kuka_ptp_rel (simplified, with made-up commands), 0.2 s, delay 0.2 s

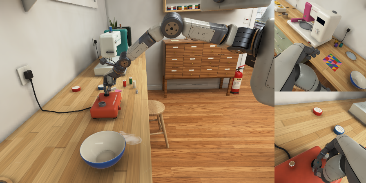R joints 117 46 144 59 -11 14 -112, 373 -700 88, 31 -6 -95, -18 -98 0, 8, tips 16 30 123, 16 62 125, 7 44 68, -10 41 60, -21 40 55. L joints 61 42 -19 127 65 -89 93, 445 79 376, 21 -79 -57, -97 -26 1, 96, tips 15 12 123, 21 -106 124, 4 -106 125, -13 -107 122, -28 -104 102. Torso joints 599. Camera 788 16 445, -61 -68 -42, -73 68 -4

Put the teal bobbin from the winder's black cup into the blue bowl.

R: PTP_REL {A1 1.34, A2 -4.98, A3 -4.15, A4 3.90, A5 0.82, A6 -0.49, A7 2.98}
R: GRIP(0.0)
